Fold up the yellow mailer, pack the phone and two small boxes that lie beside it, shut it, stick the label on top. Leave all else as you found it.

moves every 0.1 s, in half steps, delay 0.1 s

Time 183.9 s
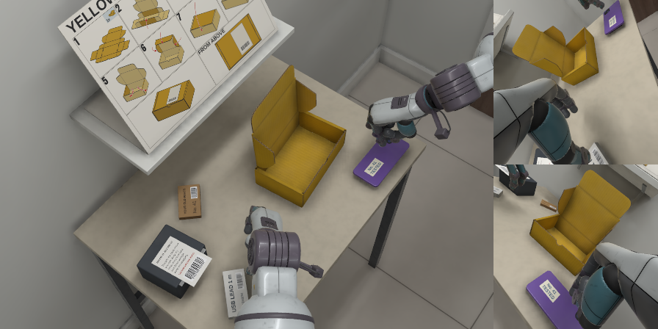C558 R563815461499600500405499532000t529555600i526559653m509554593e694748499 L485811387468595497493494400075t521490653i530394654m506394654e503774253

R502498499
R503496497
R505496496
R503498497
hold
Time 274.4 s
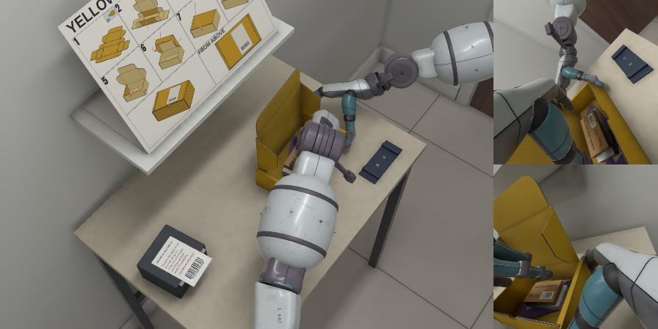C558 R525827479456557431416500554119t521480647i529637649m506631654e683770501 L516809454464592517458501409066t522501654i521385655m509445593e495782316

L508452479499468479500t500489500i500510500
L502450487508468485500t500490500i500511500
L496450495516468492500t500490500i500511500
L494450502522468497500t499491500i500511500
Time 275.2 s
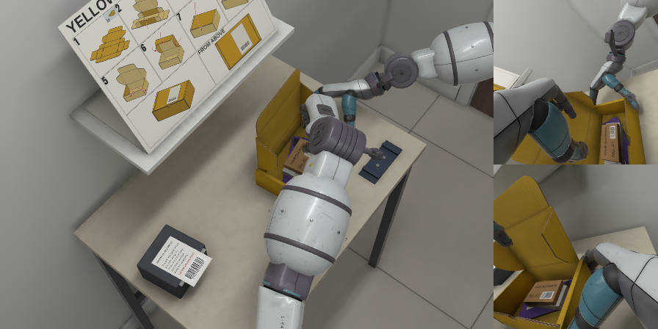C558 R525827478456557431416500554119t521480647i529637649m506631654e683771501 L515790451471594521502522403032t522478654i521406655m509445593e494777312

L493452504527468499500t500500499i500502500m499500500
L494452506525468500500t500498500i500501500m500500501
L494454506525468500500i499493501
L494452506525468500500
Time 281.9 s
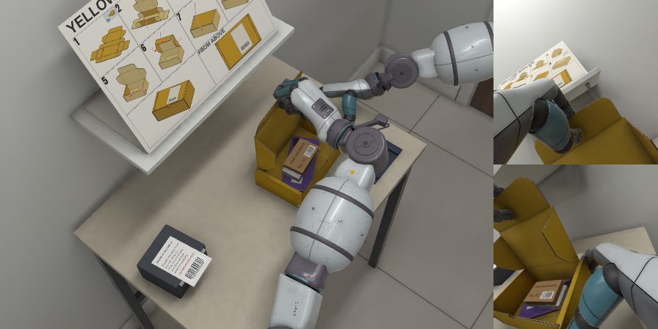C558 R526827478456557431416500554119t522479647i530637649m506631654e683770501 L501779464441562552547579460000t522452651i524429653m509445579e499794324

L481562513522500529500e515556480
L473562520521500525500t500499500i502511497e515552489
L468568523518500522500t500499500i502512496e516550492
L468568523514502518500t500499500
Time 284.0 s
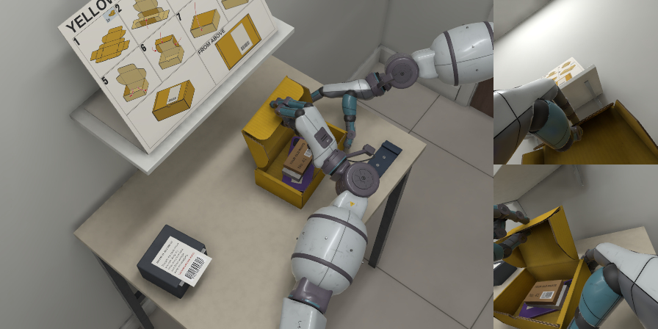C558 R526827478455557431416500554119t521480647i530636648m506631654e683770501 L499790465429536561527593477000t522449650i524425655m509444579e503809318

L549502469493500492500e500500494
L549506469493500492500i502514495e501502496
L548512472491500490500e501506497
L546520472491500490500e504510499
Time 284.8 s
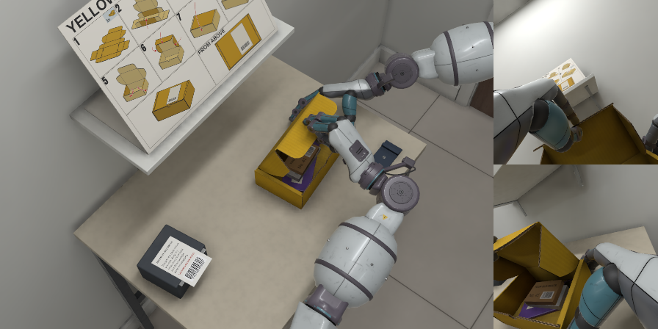C558 R526827478456557431416500554119t521480647i530636648m506631654e683770501 L518792452434547558536588469000t522450651i524425655m509444579e504811316

hold
hold
L500506500i502512497
L503502497497500497500t500498500i501505499
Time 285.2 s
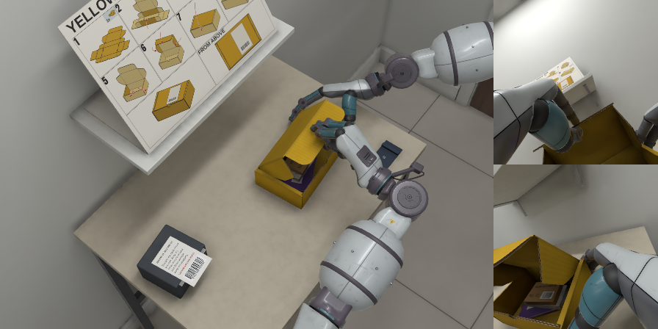C558 R526827478456557431416500554119t521480647i530636648m506631654e683770501 L522794450434549557537587468000t522450650i524425655m509444579e504812316

L513488489493498492500t500501500i500499500
L520472485487498485500
L520460485482498478500t500501500i500499500e492468532
L514462491479498473500t500501500i500499500e492462540
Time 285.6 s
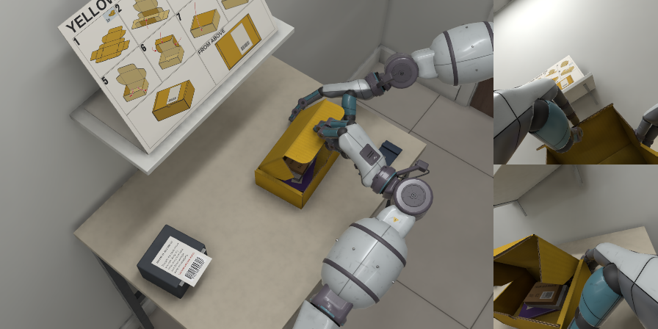C558 R525827478456557431416500554119t521480647i530636648m506631654e683770501 L524791448436554555541584465000t523451651i524424655m509444579e504811318

L510464499475496470500t500502500i500498500e495462550
L507466502473494469500t500507501i499494500m500501502e497464556
L505466503473494469500t499514502i498491500m500499505e501464561
L501468504475494470500t499518502i498489500m500500506e505466559
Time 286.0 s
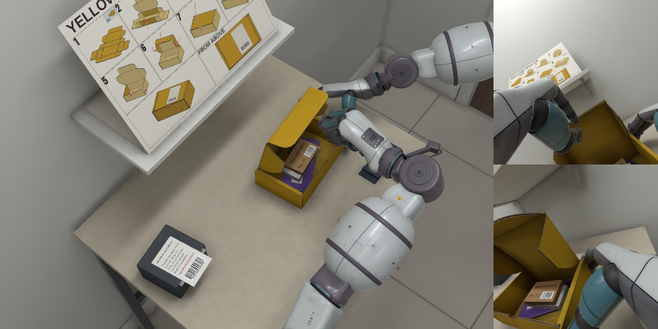C558 R525827478456557431416500554119t521480647i530636648m506631654e683770501 L527785447448573543557568453001t522454651i524421655m509444579e503804327

L491468511475494470500t499515502m500500506e506466555
L477468518475494468500m500502508e504464551
L465470522477494468500m500502505e506464549
L462470525477494468500t500502500m500500503e505464547
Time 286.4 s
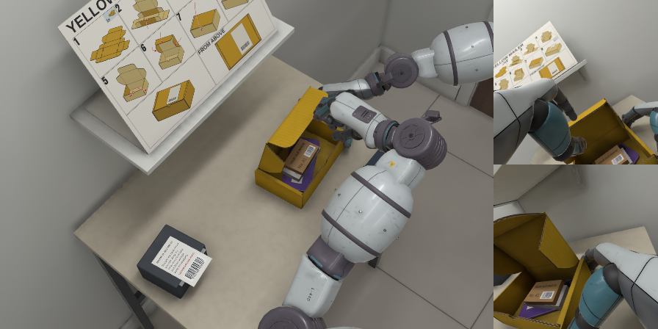C558 R525827478456557431416500554119t521480647i530636648m506631654e683770501 L526779448464589527571545446024t521472653i522411655m509445587e504797338

L462472525477494470500m499500503e502448539
L461476528477494470500e497434530
L448492534479496469500e490422514
L436510542479496469500m500500501e490424508
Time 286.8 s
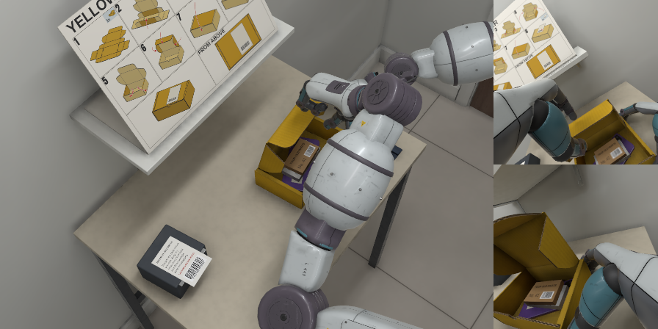C558 R525827478456557431416500554119t521480647i530636648m506631654e683770501 L519774452484598511580519444025t521473653i522410655m508446592e504787346

L426522543479494469500e494428506
L432522543482496470500e500434513
L454514528489496480500e501458508
L480506511e498482501
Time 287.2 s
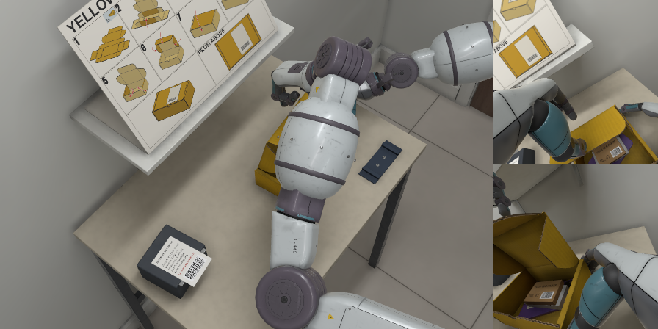C558 R525827478456557431416500554119t521480647i530636648m506631654e683770501 L507777460506600495583492445025t521473653i522410655m508446592e503772349

hold
hold
hold
L506518498
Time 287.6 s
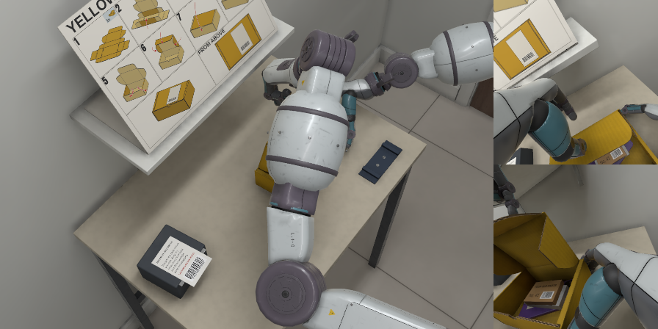C558 R525827479456557431416500554119t521480647i530636648m506631654e683770501 L505778461509599494584489446025t521473653i522410655m508446592e503770349

L511536494503502501500
L516546491
L517544488500500500500
L520544489501500502500
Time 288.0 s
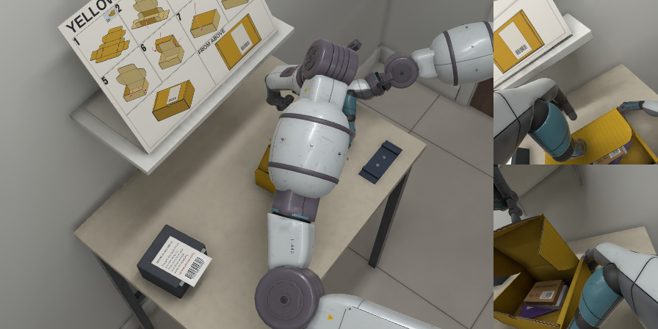C558 R525827479456557431416500554119t521480647i530636648m506631654e683770501 L507783460509599495583490446026t521474653i522410655m508446592e503774347

L520544489502500506500
L523542486508500510500
L524542484512500517500e491524467
L526544483516500524500t501499500
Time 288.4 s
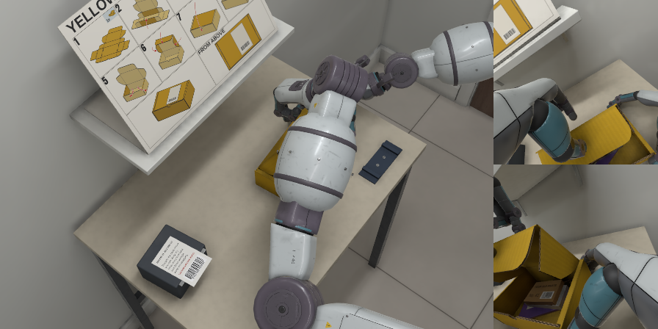C558 R525827479456557431416500554119t521480647i530636648m506631654e683770501 L511791458505600497584494446027t521475653i522410655m508446592e502780343

L526544483518500528500
L526548483518500530500t501498500
L523544486518500528500
L514532491513500519500
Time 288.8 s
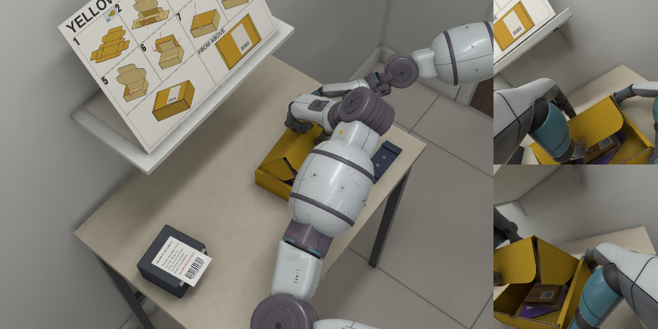C558 R525827478456557431416500554119t521480647i530636648m506631654e683770501 L515799455487599508583515446027t521475653i522410655m508446592e500786336

L504518499t501497500m500499502
Lm500499503
hold
Lt501496500m500499504
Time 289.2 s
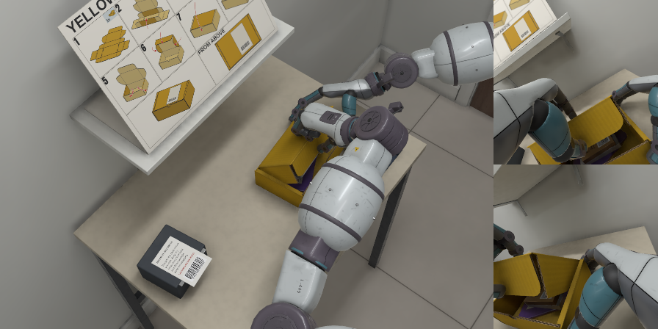C558 R525827478456557431416500554119t521480647i530636648m506631654e683770501 L517802454479597514581525447027t521475653i522410655m509446591e500788334

Ri501493503m500491501 L498514501501500504500i500501499
L504526494508500512500m500499504
L511536490513500521500t501496499m500499504
L513540487516500524500e501524477
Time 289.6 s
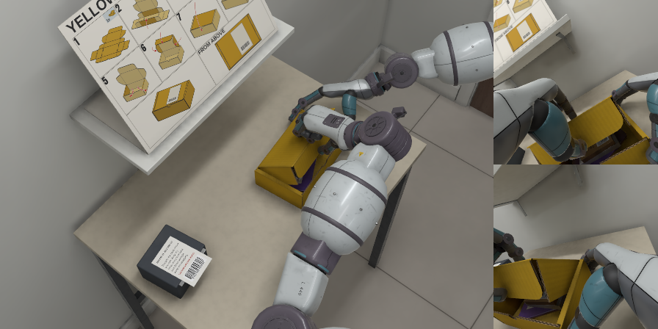C558 R525827479456557431416500554119t521480647i530637648m506631654e683770501 L518805453474595517580531448027t521475654i522410654m509446591e500790333

L511538490514500525500i500502500m499499504e499520479
L513536489514500523500t500495499i500501500m500500501
L512528492513500519500t500492499i501504500m500500497
Lt500493499
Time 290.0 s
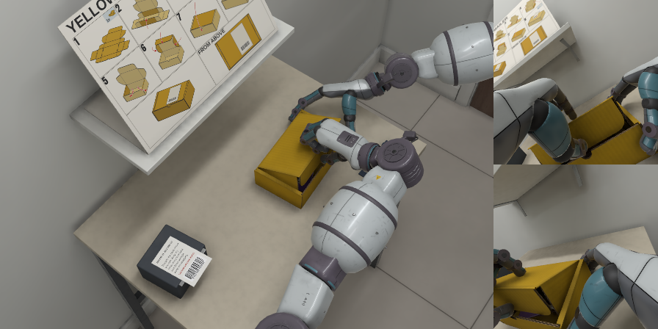C558 R525827479455557431416500554119t521480647i530637648m506631654e683770501 L521811451459587527573549452027t522474653i522409654m509446594e500794329

Lm500501496
Li500506499m500500496
Lm500500496
Rt499504501i500494502m500494501 L500504500t500497500i500504500m500500498
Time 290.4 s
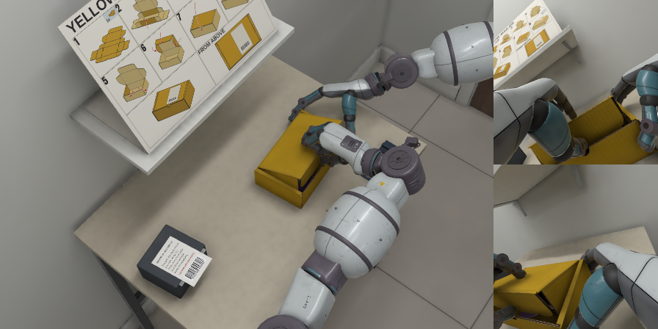C558 R525827479455557431416500554119t521480647i530637648m506631654e683770501 L521811451456585529572552454025t522473653i522409654m509446588e501796328

R500500500t500501501i500498501m500498501 L505502496499502498500t500499500i501501500m500500501
Rt500499500i500501500m500501500 L511502490497502497500t500501500i500499500m500500503
L515502489496500495500
R500498500t500500499i500500499m500501499 L517504488496500495500t500501500i500501500
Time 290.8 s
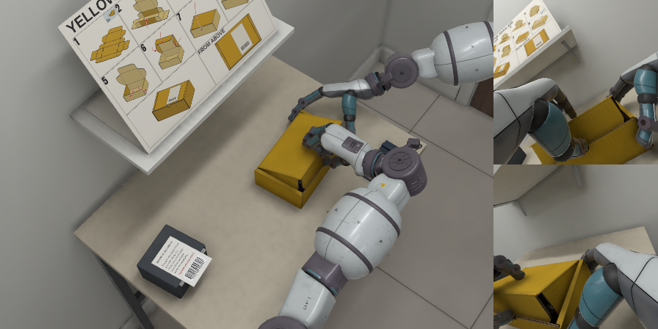C558 R526827479456557431416500554119t521478647i530639648m506633654e683770501 L523812449458586528572551452028t522474653i522406655m509446589e500796328

Rt499500499i500500499m500501499 L518508490i500501500
R501498504t505497498i500503497m500503497 L516512491t500503500i501500500e499502498
R508494512500502500500t502492495i500508494m500508494 L514516491t500508500i501497500m500500501
R516488522t502486492i500512492m500512491 L512518492t500510500i501494499m500500502
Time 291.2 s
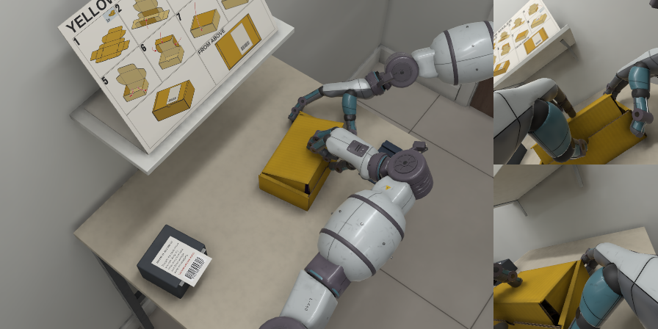C558 R526827479456557431416500554119t523476645i530640646m506635652e683770501 L526813447459587527573549452031t522475653i522402655m509446590e501797328

R523482530500502500500t495489494i500511492m500512491 L514522491i500495499m500500502
R526478534500502500500t498495497i500507496m500511493 L513524494t500505500m500500502
R527464537503502497500i500502499m500507495 L509526495
R528448539506502494500i500499501e527454499 L505528496i500504501
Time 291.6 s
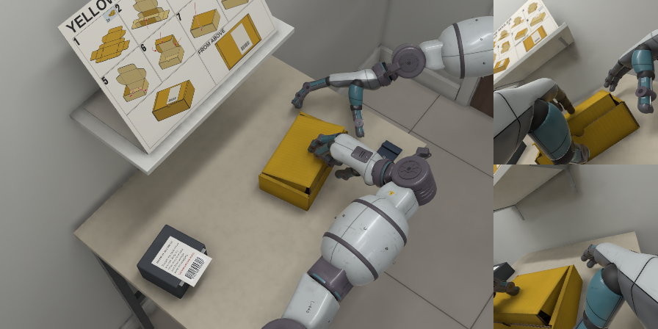C558 R530823485455557432417500555119t521465639i530652638m506649642e688770501 L528817446459587527573549452045t522484653i522393654m509446592e501799328

R526436540510500492500i500498502e523444499 L503526497i500505501
R525438536511500494500e518450498 L503524497i500506501
R515460527507500496500e512470498 L502518499i500507500
Li500507500
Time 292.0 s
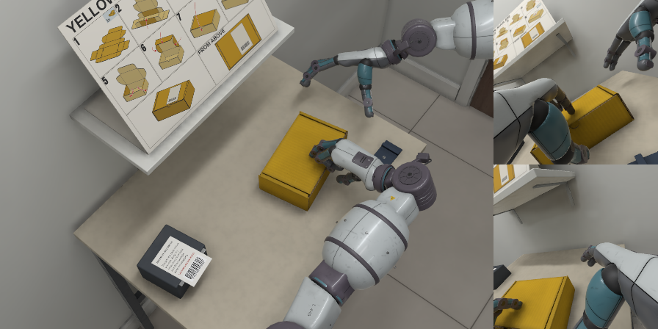C558 R536811493456563436417500556119t521465639i530651640m506651640e693761500 L529822445459587527573549452045t522485653i521395655m509446592e502802327

Li500507500
R499504498 L500504500i501507500
hold
Rt500503502i500495504m500496503 L502492499t500497500i501505500
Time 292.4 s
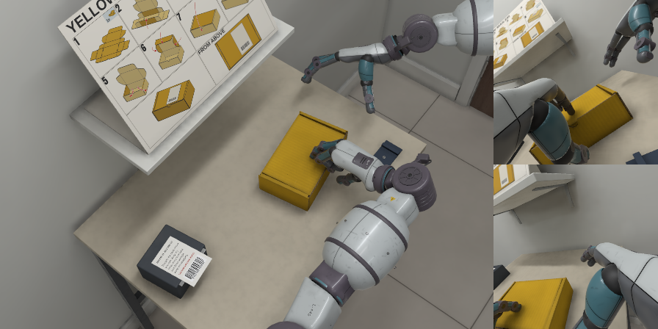C558 R536811493457564436417500556119t521465639i530650640m506651640e693759500 L529822445459587527572550452045t522485653i521395655m509446592e502802327

Rt500507504i500492506m500493506 L503470497t500493500i501507500e494482506
Rt500510506i500489508m500490508 L491448490501502502500t499490500i500509500e487470492
Rt500510506i500489508m500489508 L467438477504506507500t499489500i500509500e480464458
Ri500488507m499489507 L444438464508508510500t500490500i501511500e474462422
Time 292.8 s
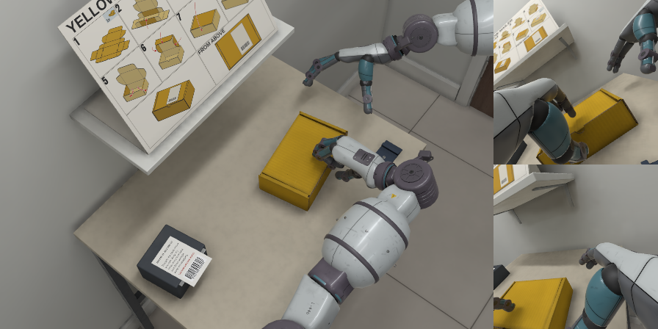C558 R536811493457564436417500556119t521472644i530642647m506643647e694760500 L528815444458586528571550451033t521478653i522404655m509446592e501799327

Rt500504502i500488506m499489506 L430440454510512511500t500491500i501511500e474460395
Rt500503501i500488504m500489504 L423446445511512513500t500498499i500504499e478462377
Rt500505503i500489502m500488502 L426462434511512513500t501487497i502514497m500500497e488472361
Rt500508504i500491501m500489501 L430480422511512513500t500501500i500501500m500500501e500482346
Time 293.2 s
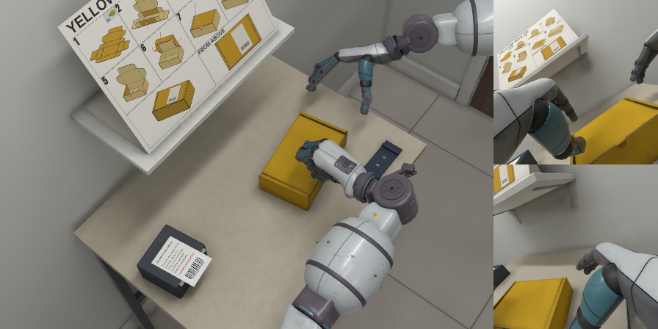C558 R536811493457564436417500556119t521479648i530627654m506629654e693760500 L514804435453581537563559450019t521469653i522414654m509446592e496791308

Rt500510504i500492500m500490500 L433496411510512511500t500499501i500501501e511486336
Rt500511503i500494500m500490500 L435504404512512511500t500495499i500504499m500500501e524484330
Rt500510502i500495500m500495500 L436508403512512511500t500502501i500498501m500500501e535480333
Rt500508501i500496500m500496500 L438508402510512511500t500496499i500504499m500500499e546476339
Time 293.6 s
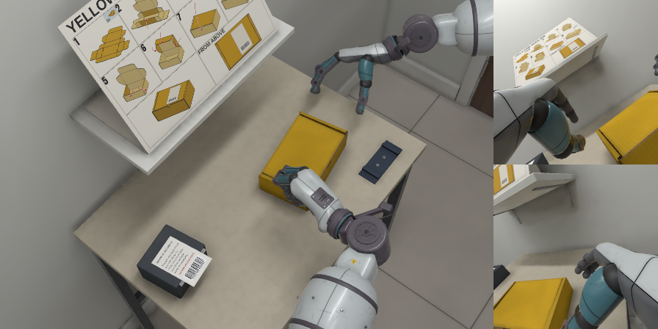C558 R536811493457564436417500556105t521491652i530616655m506616654e694760500 L501802418450573546554568450011t522464652i523420653m509446592e498788277

Rt500507500m500498500 L436508403509512510500t500504501i500496501m500500501e554470345
Rt500506500 L439512404509512510500i500498501e560468356
Rt500506500 L439520404511510509500e564466369
Rt500505501i500497500m500498500 L441528404511510509500
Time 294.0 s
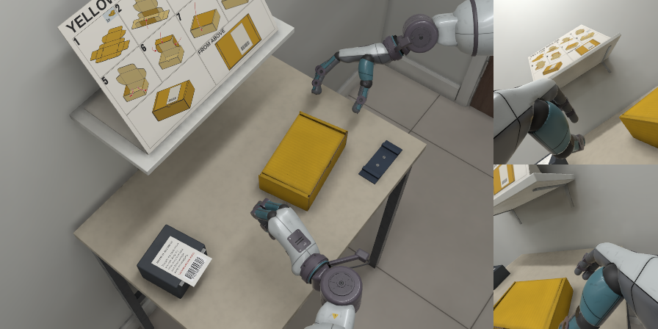C558 R536811493457564436417500556094t521500653i530613654m506614654e694760500 L489804399449566555545575451015t521466653i523417655m509446593e508782246

Rt500502500i500500501m500499500 L441532404511510507500
Ri500501500 L441536406511512507500
Rm500501500 L444536407511512507500
L443538409509510508500
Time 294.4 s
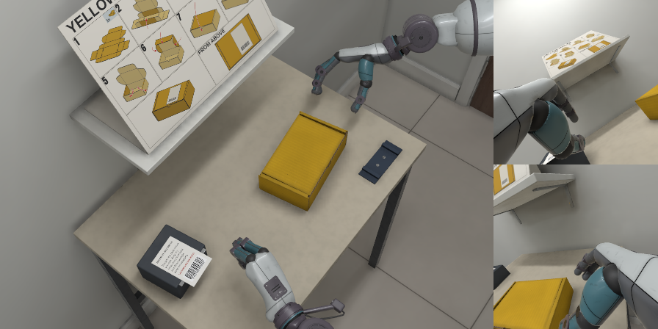C558 R536811493457564436417500556090t521503653i530613655m506613654e694760500 L477809380450559563537581454016t521467653i523416655m509446593e521775225

L443536416509510508500
L444534445506508506500
L443530487
L455522517
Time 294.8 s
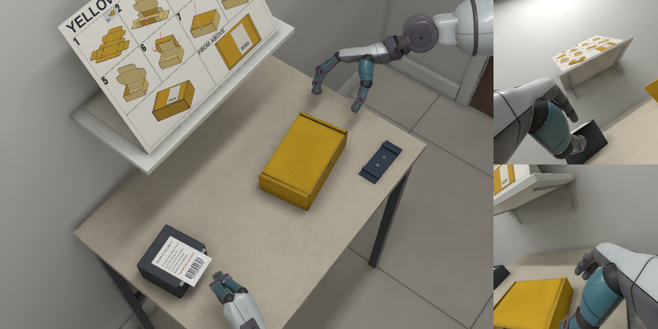C558 R536810493457564436417500556091t521502653i530613655m506613654e693760500 L466815366451553569530585457016t521467653i523416655m509446593e528769216

L474510517
hold
hold
hold
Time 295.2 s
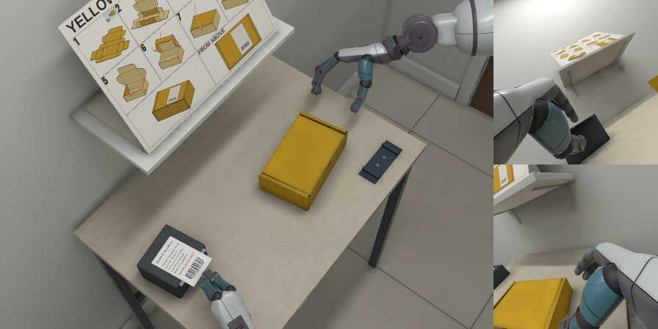C558 R536811493457564436417500556091t521502653i530613655m506613654e693760500 L461818369451553569530585457016t521467653i523416655m509446593e526772219

hold
hold
R499502503
hold
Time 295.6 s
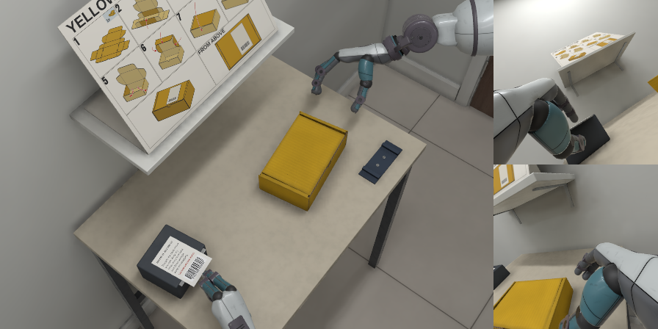C558 R536811493457564436417500556091t521502653i530613655m506613654e693760500 L461817369451553569530585457016t521467653i523416655m509446593e526772219

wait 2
Rt506503501i500504499
Rt537522500i502518496m500513501
Rt565555486i504535488m500538497
Rt565583463i506549475m500555487
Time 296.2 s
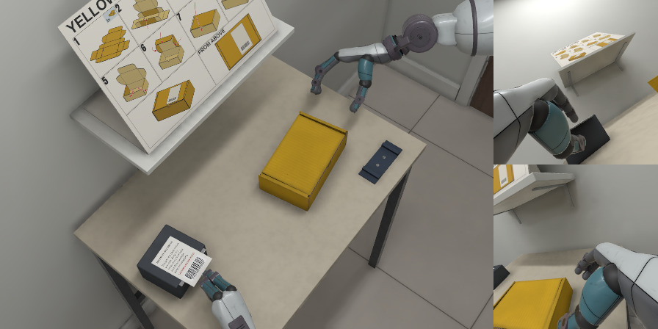C558 R536811493457564436417500556090t532507654i530619653m506616655e693760500 L461817369451553569530585457016t521467653i523416655m509446593e526772219

Rt527596445i505539476m501558473
Rt490577450i504525482m501539475
Rt478545470i502511490m500518486
Rt485515491i499500500m500503498
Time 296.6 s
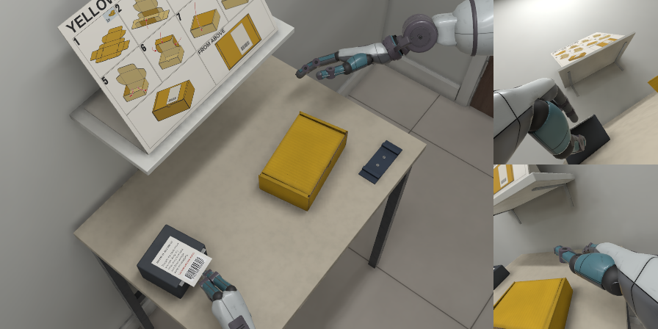C558 R536811493457564436417500556047t592609603i536669628m506682633e693760500 L461817369451553569530585457016t521467653i523416655m509446593e526772219

Rt495494507i492473521m499477516
Rt492474516i488433534m499413523
Rt480457515i491402526m501377484
Rt464447503i497415509m503398449
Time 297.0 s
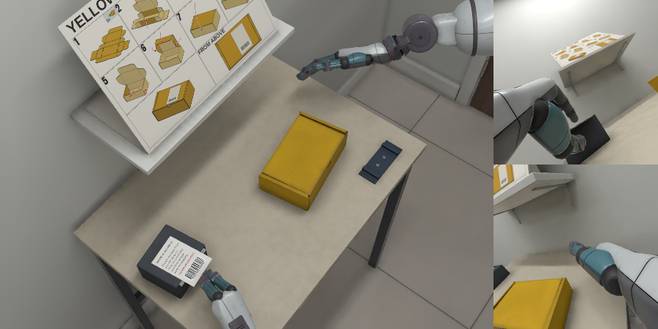C558 R536811493457564436417500556015t575617602i529647646m505656648e693760500 L461817369451553569530585457016t521467653i523416655m509446593e526772219

Rt464454492i500450497m503452448
Rt476471494
Rt486485495i500494498m501497491
Rt492496496m500499493
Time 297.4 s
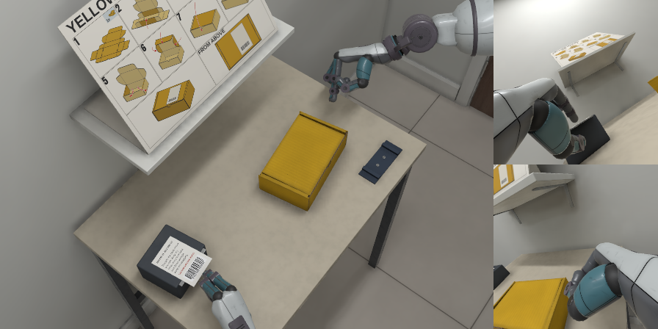C558 R536811493457564436417500556000t541559607i525563655m508555600e693760500 L461817369451553569530585457016t521467653i523416655m509446593e526772219

Rt498499496 L492498503500502500500
Rt498501497 L475496508500504500500
Rt497501497 L463494514499504498500
Rt497502497 L461494515501504497500
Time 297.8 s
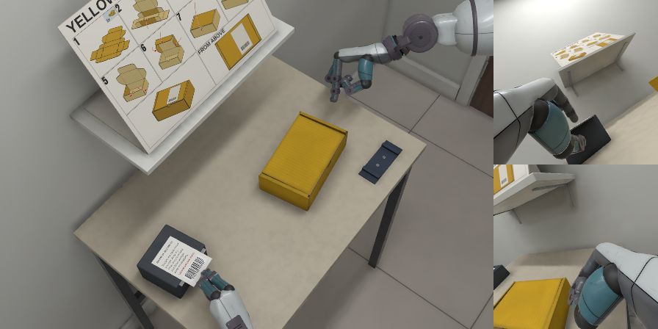C558 R536811493457564436417500556000t532553603i526559654m509554593e693760500 L459817369451553570529585456016t521467653i523416655m509446593e525773219

L467496515
Rt500502498 L473500513500502500500
Rt500502498 L480500511e488504515
hold
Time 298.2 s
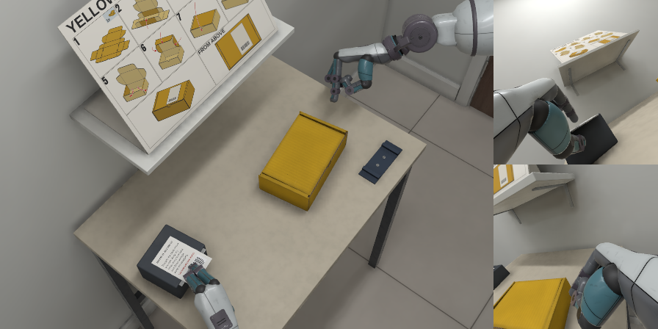C558 R536811493457564436417500556000t529553602i526559653m508554593e693760500 L452816373454553571529585456016t521467653i523416655m509446593e522775223

hold
hold
hold
Lt500498500i500503500
